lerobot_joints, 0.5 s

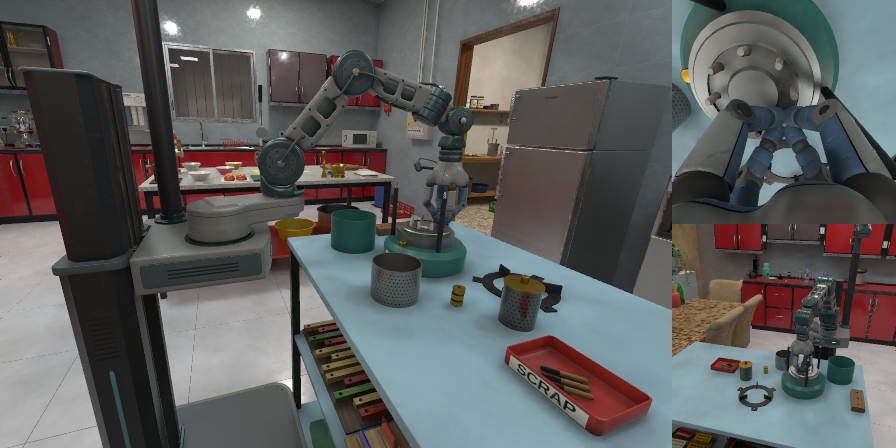R joints -17 30 32 84 0 63 9, 651 -52 135, 0 0 -100, 93 -38 0, 2, tips 0 -10 156, 11 0 156, 0 11 156, -10 0 157. Torso joints 579. Base. Camera 72 -758 374, 33 90 -29, 94 -34 2
{"j1.pos": -16.7, "j2.pos": 29.7, "j3.pos": 32.2, "j4.pos": 84.4, "j5.pos": -0.1, "j6.pos": 63.3, "j7.pos": 9.2, "grip.pos": 1, "thumb_x.pos": 0.0, "thumb_y.pos": -10.4, "thumb_z.pos": 156.1, "index_x.pos": 11.4, "index_y.pos": 0.0, "index_z.pos": 156.4, "middle_x.pos": 0.0, "middle_y.pos": 10.6, "middle_z.pos": 156.4, "ring_x.pos": -9.7, "ring_y.pos": 0.0, "ring_z.pos": 156.7, "t1.pos": 578.9, "forward.pos": 0.0, "left.pos": 0.0, "turn_left.pos": 0.0}

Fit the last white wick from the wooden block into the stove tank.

{"j1.pos": -16.7, "j2.pos": 29.8, "j3.pos": 32.3, "j4.pos": 84.3, "j5.pos": -0.2, "j6.pos": 63.4, "j7.pos": 9.2, "grip.pos": 7, "thumb_x.pos": 0.0, "thumb_y.pos": -14.3, "thumb_z.pos": 155.7, "index_x.pos": 16.1, "index_y.pos": 0.0, "index_z.pos": 155.9, "middle_x.pos": 0.0, "middle_y.pos": 15.4, "middle_z.pos": 156.0, "ring_x.pos": -13.6, "ring_y.pos": 0.0, "ring_z.pos": 156.4, "t1.pos": 578.9, "forward.pos": 0.0, "left.pos": 0.0, "turn_left.pos": 0.0}
